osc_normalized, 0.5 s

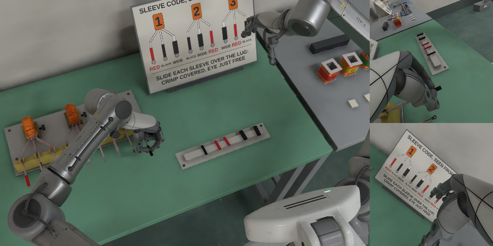R 599 -313 306, 0 0 -100, 100 0 0, 104, tips 9 -10 133, 25 112 135, 7 113 135, -11 113 131. L 563 52 59, -32 6 -95, 13 99 2, 0, tips 18 -42 123, 19 -58 124, 7 -47 71, -11 -45 64. Base. Camera 8 316 1211, 44 -30 -85, -49 -87 6

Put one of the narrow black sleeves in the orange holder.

[0.000, 0.000, 0.000, 0.000, 0.000, 0.000, -1.00, 0.000, 0.000, 0.000, 0.000, 0.000, 0.000, 0.000, 0.000, 0.000, 0.000, 0.000, 0.000, 0.019, 0.000, 0.001, -0.015, -0.085, 0.068, 1.00, -0.007, 0.001, -0.002, 0.000, 0.000, 0.000, 0.000, 0.000, 0.000, 0.000, 0.000, 0.000, 0.000, 0.000, 0.000]
